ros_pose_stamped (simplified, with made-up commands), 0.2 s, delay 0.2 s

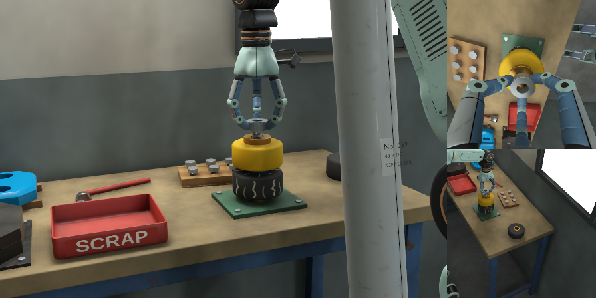R 473 87 173, -1 0 -100, -92 40 1, 36, tips 0 -24 146, 25 13 146, -23 14 146. Base. Camera -443 477 377, 91 -32 -25, -33 -94 -2
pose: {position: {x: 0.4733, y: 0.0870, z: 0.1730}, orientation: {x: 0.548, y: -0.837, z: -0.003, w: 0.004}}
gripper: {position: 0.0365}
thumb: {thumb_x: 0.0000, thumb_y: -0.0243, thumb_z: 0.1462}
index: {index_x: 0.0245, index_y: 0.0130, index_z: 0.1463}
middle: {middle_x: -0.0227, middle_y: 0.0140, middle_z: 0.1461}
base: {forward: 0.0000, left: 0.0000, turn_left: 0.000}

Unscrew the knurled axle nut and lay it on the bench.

pose: {position: {x: 0.4725, y: 0.0942, z: 0.1800}, orientation: {x: 0.533, y: -0.846, z: 0.000, w: -0.009}}
gripper: {position: 0.0219}
thumb: {thumb_x: 0.0000, thumb_y: 0.0019, thumb_z: 0.1331}
index: {index_x: -0.0090, index_y: -0.0047, index_z: 0.1253}
middle: {middle_x: 0.0097, middle_y: -0.0036, middle_z: 0.1261}
base: {forward: 0.0000, left: -0.0001, turn_left: 0.000}
